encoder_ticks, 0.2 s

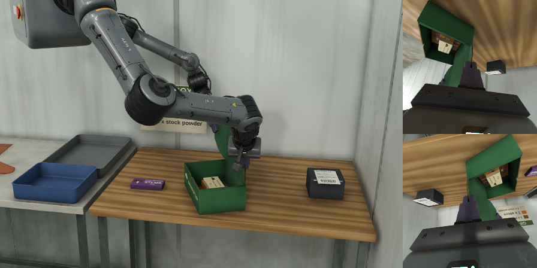R joints 9 47 -20 82 -54 -7 26, 492 -319 197, 38 50 -78, -80 60 0, 2. L joints 60 15 -88 46 -44 17 33, 586 20 196, 6 -63 -77, 100 9 0, 2. Torso joints 726. Base. Camera -300 -1473 766, 46 83 -32, 88 -48 1
2152,2582,1817,2986,1436,1968,2348,2,2730,2219,1044,2577,1550,2244,2421,2,726,0,0,2048

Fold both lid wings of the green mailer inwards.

2070,2568,1864,3073,1503,1887,2417,1,2675,2287,1108,2723,1594,2106,2509,0,725,0,0,2048
